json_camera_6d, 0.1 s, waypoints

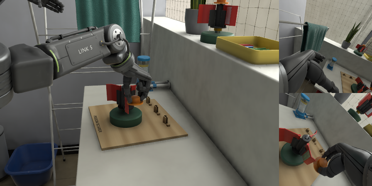R -11 14 723, -2 93 36, 80 -20 56, 23, tips 12 20 104, 20 56 105, 5 54 105, -8 34 51, -17 33 46. L -361 -356 1015, 62 70 -35, -66 22 -72, 81, tips 13 10 103, 18 -89 104, 3 -89 105, -11 -90 102, -24 -88 86. Base. Camera 1257, 1 -93 -37
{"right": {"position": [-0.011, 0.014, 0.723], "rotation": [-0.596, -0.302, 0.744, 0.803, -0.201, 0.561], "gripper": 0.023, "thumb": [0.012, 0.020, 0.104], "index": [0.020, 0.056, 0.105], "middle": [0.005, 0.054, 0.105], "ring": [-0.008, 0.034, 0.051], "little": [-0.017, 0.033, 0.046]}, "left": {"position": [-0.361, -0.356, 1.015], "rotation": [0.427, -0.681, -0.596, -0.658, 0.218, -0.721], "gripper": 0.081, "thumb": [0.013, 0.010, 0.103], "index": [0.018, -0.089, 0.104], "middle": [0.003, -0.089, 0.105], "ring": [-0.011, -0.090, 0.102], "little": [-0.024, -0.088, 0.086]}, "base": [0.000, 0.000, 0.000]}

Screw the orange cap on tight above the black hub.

{"right": {"position": [-0.020, -0.031, 0.727], "rotation": [-0.829, -0.220, 0.514, 0.558, -0.300, 0.773], "gripper": 0.009, "thumb": [0.014, 0.037, 0.099], "index": [0.019, 0.046, 0.103], "middle": [0.004, 0.048, 0.102], "ring": [-0.008, 0.034, 0.049], "little": [-0.017, 0.033, 0.045]}, "left": {"position": [-0.361, -0.357, 1.016], "rotation": [0.426, -0.680, -0.596, -0.658, 0.219, -0.720], "gripper": 0.081, "thumb": [0.013, 0.010, 0.103], "index": [0.018, -0.089, 0.104], "middle": [0.003, -0.089, 0.105], "ring": [-0.011, -0.090, 0.102], "little": [-0.024, -0.088, 0.086]}, "base": [0.000, 0.000, 0.000]}
